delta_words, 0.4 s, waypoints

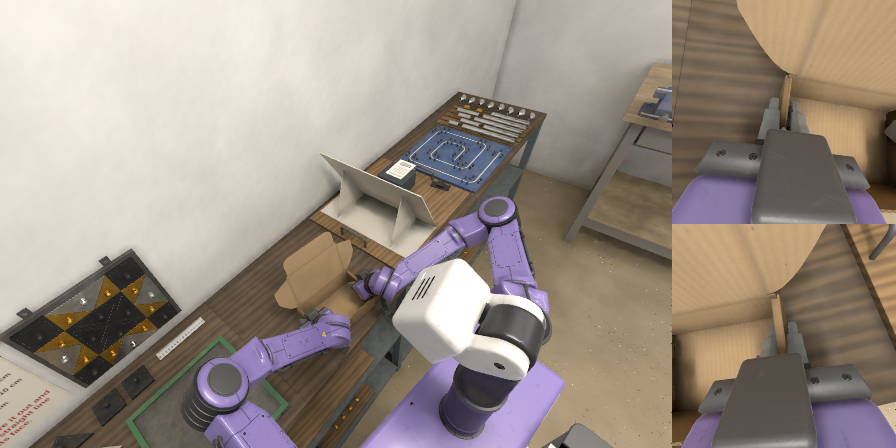R -21 949 635, -45 73 51, 75 0 66, 13. L -170 936 505, -46 70 54, 76 0 65, 16. Base. Camera 976, -6 72 69, 100 9 0

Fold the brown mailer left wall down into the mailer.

R down 9 away 3 tipaway 2 tipleft 1 close 2 L left 3 down 6 away 1 tipaway 0 close 2
